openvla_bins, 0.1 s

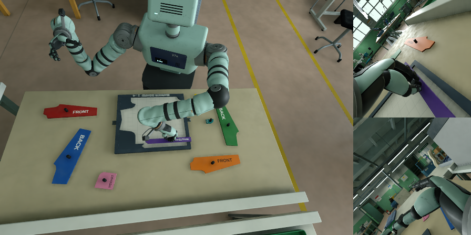R -417 -260 685, 81 51 -29, -58 67 -47, 81, tips 13 -10 103, 18 89 104, 3 89 105. L -36 104 872, -7 51 86, -100 -9 -3, 7, tips 13 -28 105, 20 -48 105, 6 -47 105. Base. Camera 1692, 11 -47 -88

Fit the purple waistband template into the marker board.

128 128 128 128 128 128 255 128 128 128 128 128 128 128 128 128 128 129 128 128 128 128 0 128 128 128 128 128 128 128 128 128 128 128 128
